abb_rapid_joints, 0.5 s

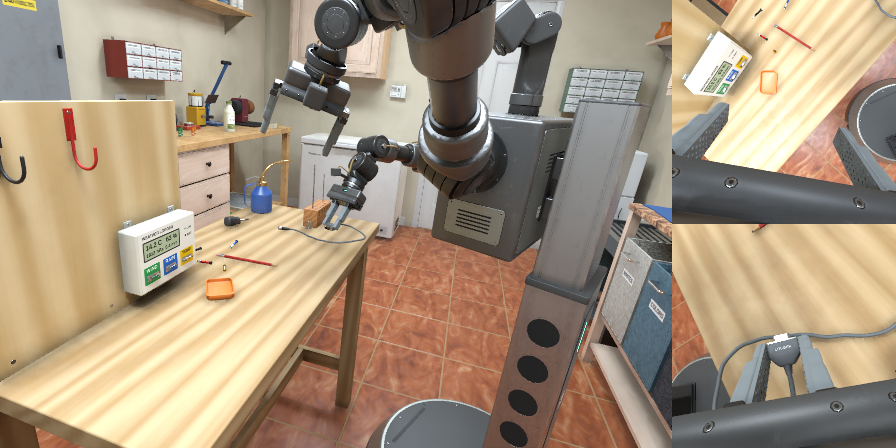R joints 74 14 -75 95 -62 -5 -108, 503 80 853, -1 64 -76, 100 2 0, 31. L joints 28 129 15 141 -67 36 -70, 309 423 1150, 43 1 -90, -61 -73 -30, 110. Torso joints 646. Base. Camera -231 932 1242, 61 -72 -33, -75 -66 8
T_ROB_R: MoveAbsJ [73.6,14.0,-75.4,94.6,-62.3,-4.7,-107.9], vmax, fine, tool0;
T_ROB_R: g_MoveTo 30.8;
T_ROB_L: MoveAbsJ [28.5,128.5,14.9,141.1,-67.2,35.8,-70.3], vmax, fine, tool0;
T_ROB_L: g_MoveTo 110.0;
Set_torso [645.8];
Set_base [0.0,0.0,0.0];

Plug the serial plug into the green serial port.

T_ROB_R: MoveAbsJ [76.8,12.6,-73.5,113.1,-69.3,-23.5,-70.8], vmax, fine, tool0;
T_ROB_R: g_MoveTo 0.0;
